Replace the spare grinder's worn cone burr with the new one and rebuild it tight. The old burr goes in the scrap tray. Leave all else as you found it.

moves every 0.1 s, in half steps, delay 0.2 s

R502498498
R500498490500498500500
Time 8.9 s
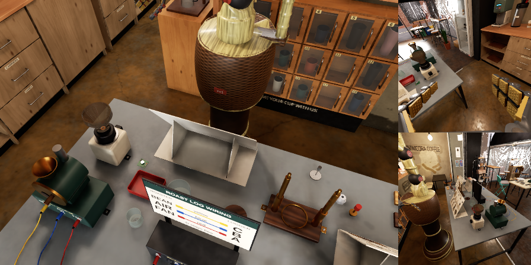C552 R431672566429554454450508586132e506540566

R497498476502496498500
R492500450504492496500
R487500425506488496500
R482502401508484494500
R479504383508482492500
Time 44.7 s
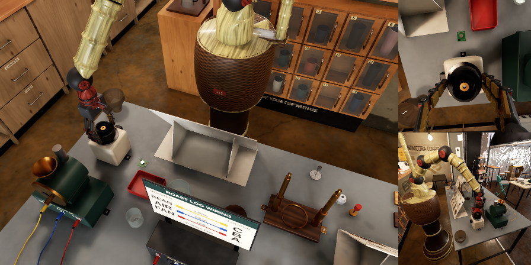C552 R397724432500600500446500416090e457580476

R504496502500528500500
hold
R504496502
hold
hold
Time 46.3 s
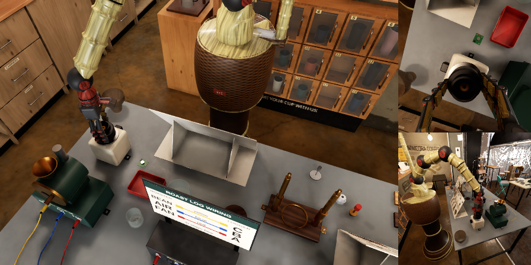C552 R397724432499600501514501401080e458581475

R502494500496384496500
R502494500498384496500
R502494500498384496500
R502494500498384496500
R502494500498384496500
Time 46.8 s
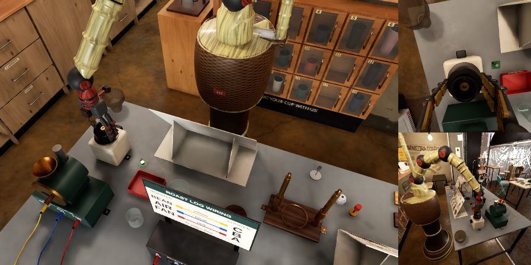C552 R397723432499600501592502460080e458580475

R502494500498384496500
R502494500500384496500
R502494500500384496500
R502494500502382498500
R504494500502382498500
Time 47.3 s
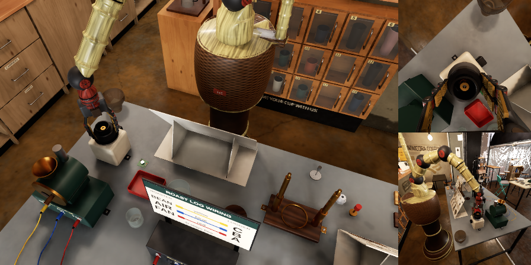C552 R397723432499600499582502558080e458580476

R504494500502384500500
R504492500502384500500
R504490500502392500500
R504492502500430498500
R502494502498472498500
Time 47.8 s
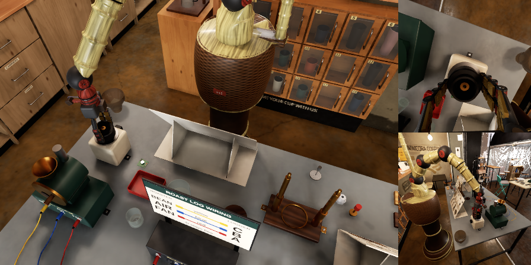C552 R397723432500600500492500600080e458580476

hold
Re492500490
R504494502500500502500
hold
R504496500
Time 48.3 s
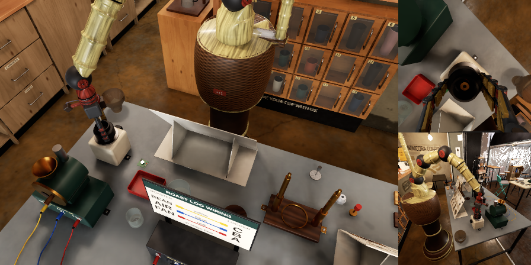C552 R397723432500600500462500592080e458580476

R504492500
R502486502
R502472502
R502458502
R504446506500506500500
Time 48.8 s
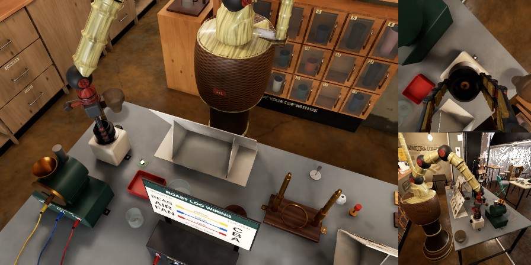C552 R397722432500600500462500592080e458579476

R505442514500514500500
R505450532500532500500
R506462554502554500500
R508480578502578498500
R512496595500596500500
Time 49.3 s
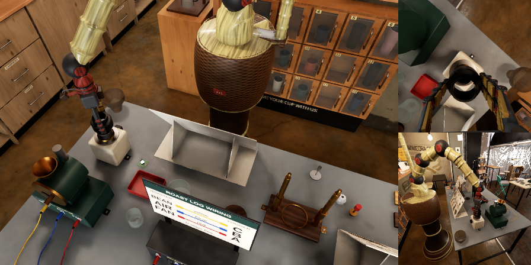C552 R398711435499600500472500596080e462571480

R514518599500608500500
R514536595502612500500
R512556585504612500500
R509574572504612500500
R509590558502612500500
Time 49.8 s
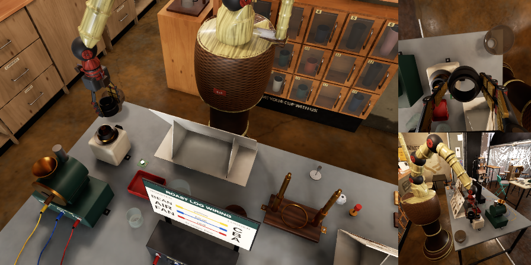C552 R400712457500600499553501585080e461566491

R508600542502612502500
R507606528502606502500
R505608514502594502500
R504596506502574502500
R504578502500550502500
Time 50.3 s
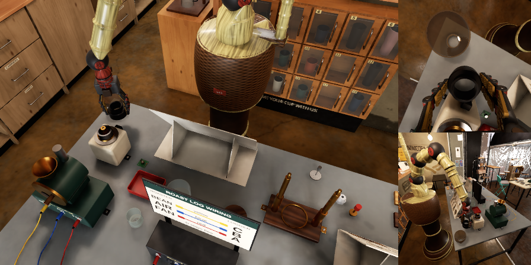C552 R401736471501600500600499504080e451579493

R504554500500528502500
R504532502
R502514502
hold
R502496500
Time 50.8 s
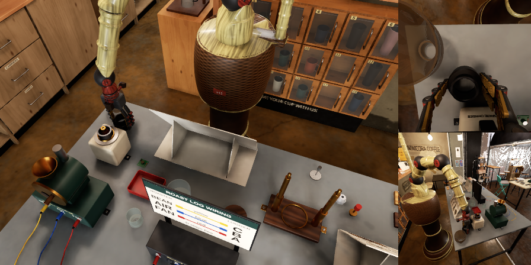C552 R401756471500600501593500464080e445594491

hold
hold
hold
R502500500
R502502502
R502506502
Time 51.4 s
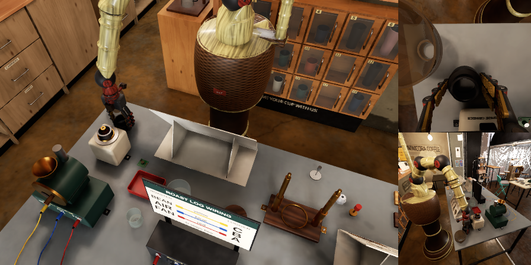C552 R401756471500600500593500464080e445594491

R502506502
R504506500
R504496500
hold
hold
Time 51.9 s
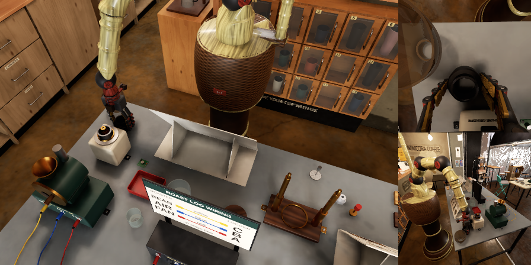C552 R401758471499600501593501464080e444596490

R502496502
hold
hold
R504496502500502500520
hold
hold
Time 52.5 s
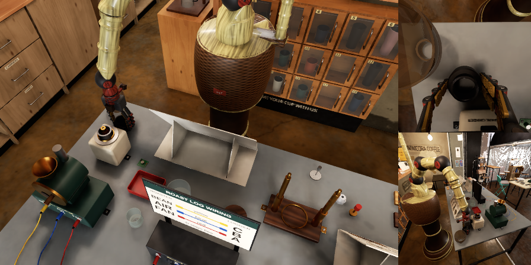C552 R401758471500600500593500464080e444596491

hold
hold
hold
hold
hold
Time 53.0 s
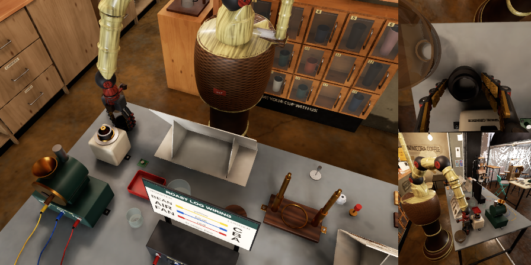C552 R401758471500600501593500463092e444596491

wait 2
R502486500
R502472500
R502454500498504502500
R502440500498514502474
R502428500496532504500
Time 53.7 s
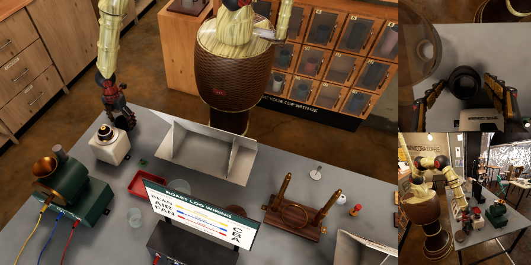C552 R401756471500600500593500463100e445594491

R500422500494552504500
R502426502490576504500
R500430500486594503500
R502436498482604503500
R500436492480606501500
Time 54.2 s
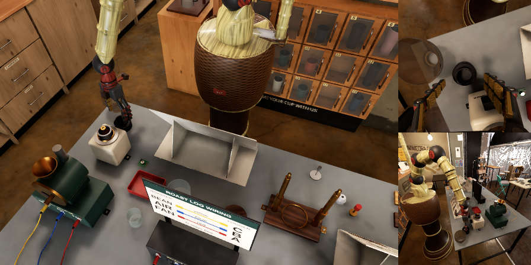C552 R401739471496600496574500433099e451579495

R503438486478606497500
R501440480474606495500
R503442474472606493500
R503444468470606491500
R504446460469604487500
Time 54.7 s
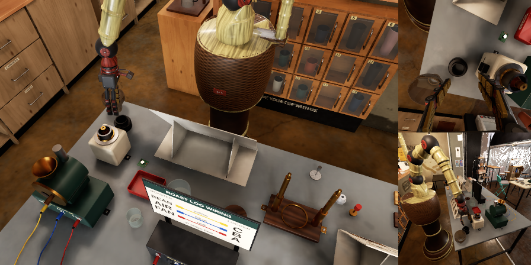C552 R401724468487598485491483402074e459567500

R504450456465602482500
R504460452463600480500
R504470448461598478500
R505480442459598474500
R505486438457594470500
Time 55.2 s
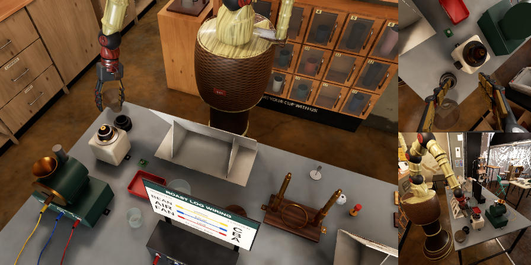C552 R401712458479594472416468456074e467559501

R505492440459584470500
R504494450465572474500
R504492462473552481500
R505494476483532487500
R502496490490516494500
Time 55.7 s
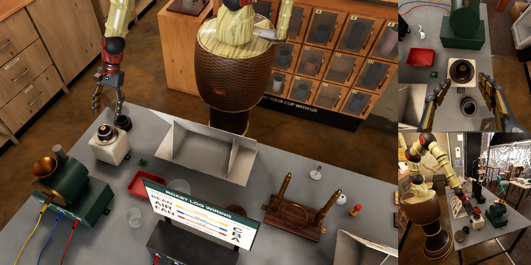C552 R402709444474588459408490538074e470561498

hold
hold
hold
hold
hold
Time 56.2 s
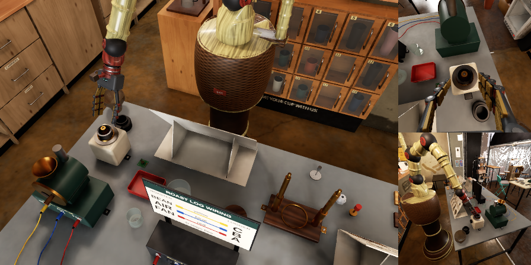C552 R402709440473586456415500552074e471562497

R502500500
R502506496
R498516492500498500500
R496524490
R495532486
R495536484500498500500
R495532486
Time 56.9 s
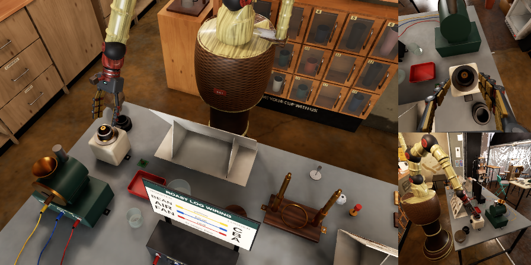C552 R401712439473586456414500551074e469565496

R495526488
R496518492
R500510494
R500502498
R502498500
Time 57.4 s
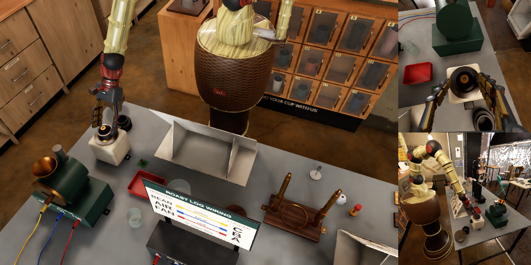C552 R399721435474586456414500550074e465573493

hold
R504498502500500500476
hold
hold
hold
hold
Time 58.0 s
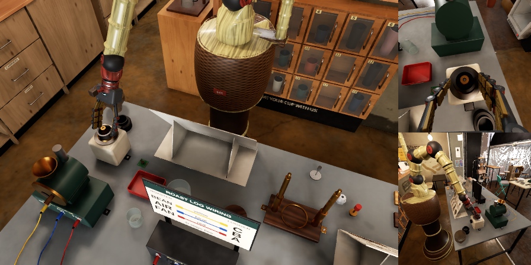C552 R398722435474586456414500551074e465574492

hold
hold
hold
hold
hold
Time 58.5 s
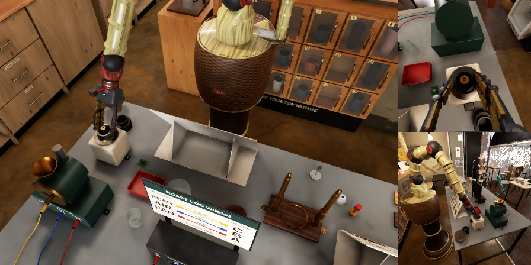C552 R398722435474586456414500551058e465574492

hold
hold
R502488500
R502480500
R502462500
R504452502
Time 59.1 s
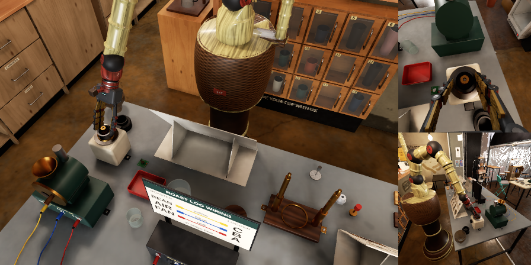C552 R398721435474586456414500551058e465574492

R504438504
R508436508
R515438521
R528452539500502500500
R543468562500504500500
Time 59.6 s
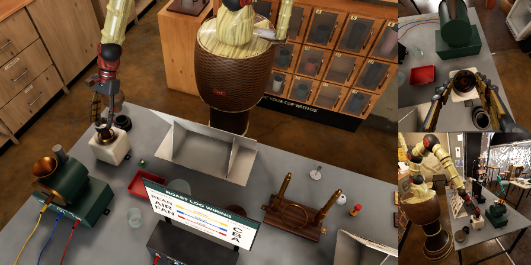C552 R399709435474586456414500551058e468564494

R556482581500508500500
R566500595500508500500
R570516597500510500500
R566538595500510500500
R560556589500510500500
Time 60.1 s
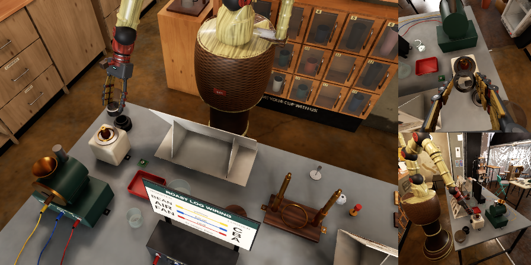C552 R411705454471586457417500555058e479556505

R555574579500508500500
R551584570502508500500
R541594558502508500500
R532600545502508500500
R521602527e462582494
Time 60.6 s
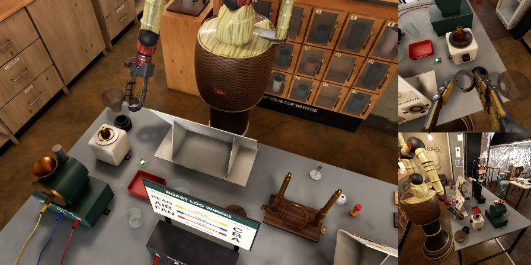C552 R425723474468586459421500561058e488567515

R513598515e437574483
R506584506
R504566504e455558486
R504538502e468536491
R506522502
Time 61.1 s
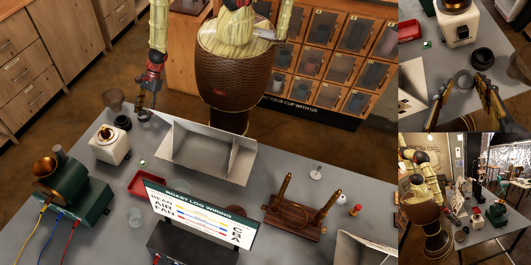C552 R428748479468586460423500563058e479587514

R502506500
hold
R500494500
hold
hold
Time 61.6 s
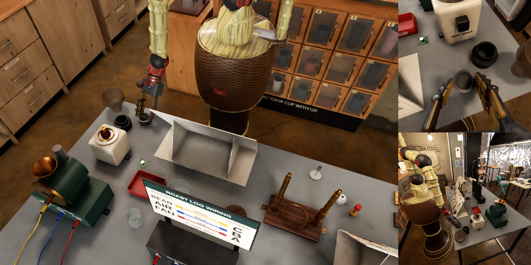C552 R428753479467586461423500563058e475592513

R502496500
R502500502
R502504502e488508497
R504504502e482510493
R504504500e484510493
R504506502e490512494
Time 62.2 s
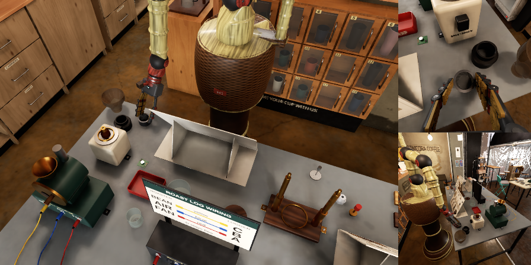C552 R428754479468586460423500563058e474593513

R504506502e494514496
R504494502
hold
hold
R500496500500500500490
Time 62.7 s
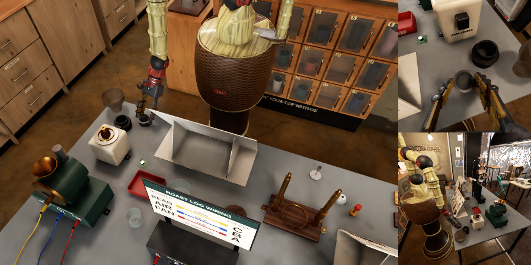C552 R428755479467586460423500563058e472594513

hold
hold
R504496502500500502516
hold
hold
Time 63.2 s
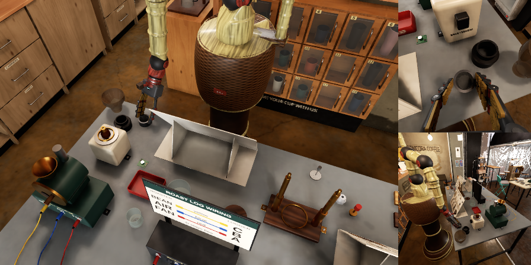C552 R428755479468586461423500563058e472594512

hold
hold
hold
hold
hold
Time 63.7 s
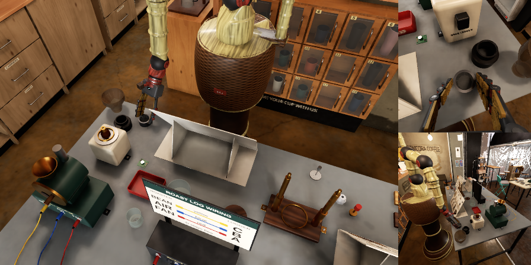C552 R428755479467586461423499563067e472594513

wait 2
R506488504498502500500
R508476508
R510454510502502498500
R508434506504502494460
R500414494508502490500
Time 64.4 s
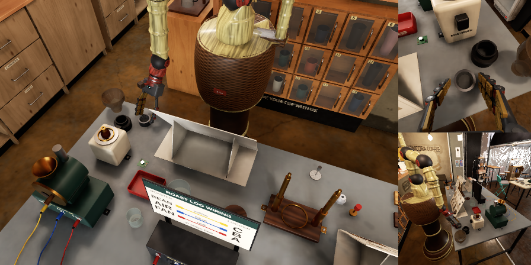C552 R429753480467586460423500564074e473592513

R491404484511502488500
R481406469513502487500
R476416461513500485500
R474430459511498486500
R476448465509498488500e472452465
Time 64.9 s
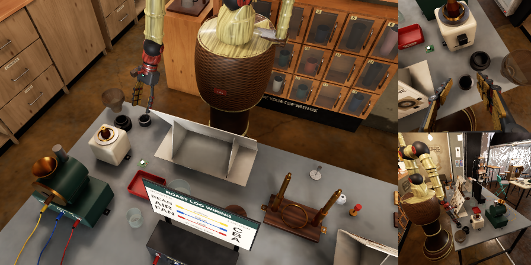C552 R428733477472590467425501566062e477572511

R483464473506500492500
R487466479506500494500
R491468480504500494500
R485468475504500494500
R485470475506500494500
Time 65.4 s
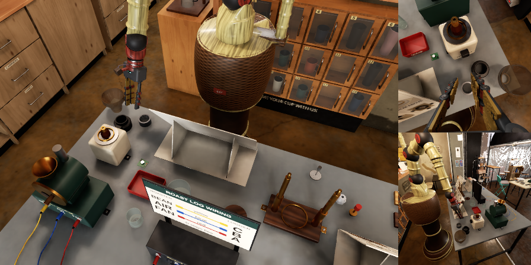C552 R422720469480595475425502566034e471558502

R485474475506498494500
R487478475504498494500
R487478475504500494500
R487476475506500496500
R487476477506500496500
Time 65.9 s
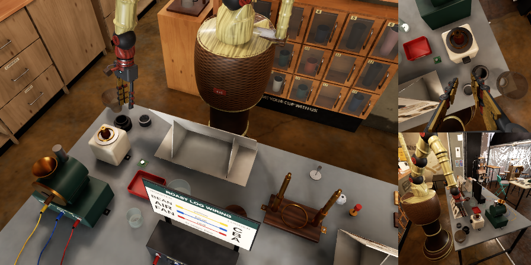C552 R418714462485597479425503566034e465551496

R483476473506500496500
R468474453510500492500
R449474426517500489500
R438480411519500487500
R438494409519500489500
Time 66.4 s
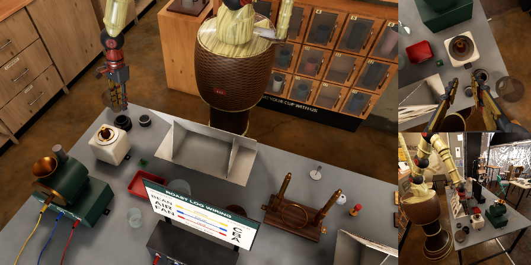C552 R413708454490598484425503566034e467552492

R451506426514500493500
R464516444510502494500
R483526471506502498500
R495534488502500500500
R502534498
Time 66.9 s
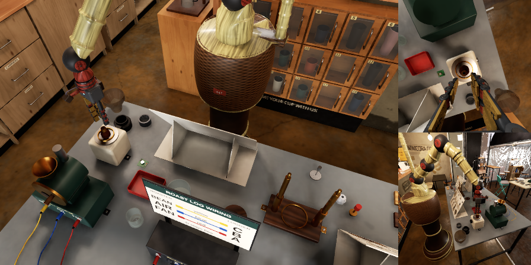C552 R398708434500600499425500566034e460566479

R502532500
R502524500
R502516500500500500478
hold
hold
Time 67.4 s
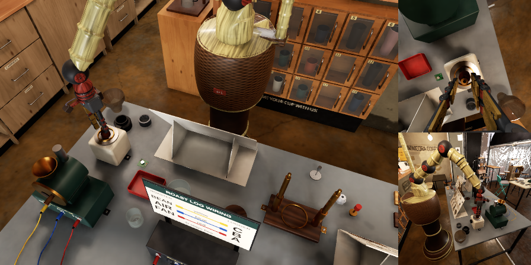C552 R397717432500600500425500566034e457573475

R504496502498500502500
R504496502
hold
hold
hold
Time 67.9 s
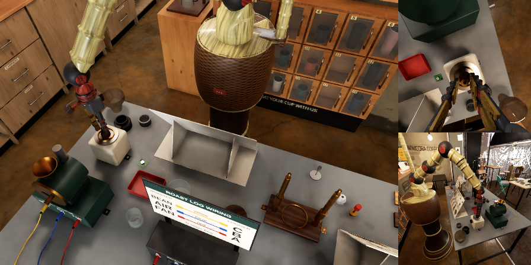C552 R397718432500600500425500566024e456573475

hold
hold
hold
hold
R502496500500452500500
R502496500500402500500
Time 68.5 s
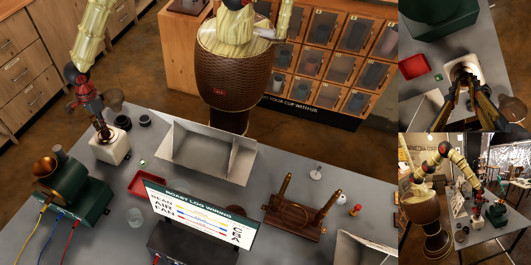C552 R397718432500600500425500566019e456574475

R502496500498374500500
R502496500498370500500
R502496500498370498500
R500496500498370498500
R500496500498370498500
